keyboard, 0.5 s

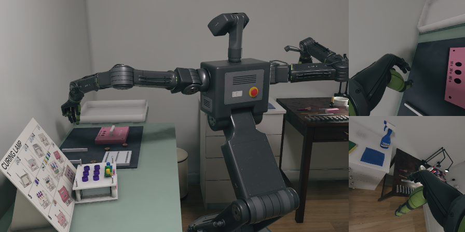R 730 402 1929, 0 100 2, 36 -2 93, 96, tips 15 -12 123, 21 106 124, 4 106 125, -13 107 122, -28 104 102. L -506 537 1588, 0 100 1, 69 0 -72, 27, tips 15 -26 124, 24 -68 125, 6 -68 125, -10 -40 66, -22 -39 59. Base. Camera 661, -1 31 95, 100 2 0

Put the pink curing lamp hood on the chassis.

L> d40 w13 e31
